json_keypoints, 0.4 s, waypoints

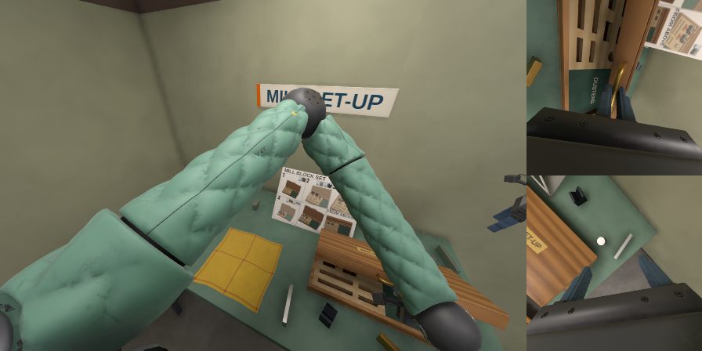R 841 -559 1148, 14 24 -96, 82 -57 -3, 84. L 537 -241 1057, 70 -3 -71, 71 -3 70, 10. Base. Head 22 32. Camera 148 25 1614, 78 32 -54, 37 -93 -1
{"right": {"points": [824.6, -588.3, 1263.1, 798.1, -529.8, 1149.2, 883.8, -588.6, 1146.5]}, "left": {"points": [453.0, -237.7, 1142.3, 547.9, -241.6, 1067.5, 526.7, -240.6, 1046.5]}, "base": [0.0, 0.0, 0.000], "head": [0.384, 0.558]}

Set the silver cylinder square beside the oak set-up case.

{"right": {"points": [822.1, -523.4, 1204.0, 799.1, -478.7, 1085.9, 864.9, -541.5, 1084.4]}, "left": {"points": [453.4, -239.1, 1143.4, 547.5, -243.3, 1067.9, 528.5, -242.4, 1048.9]}}
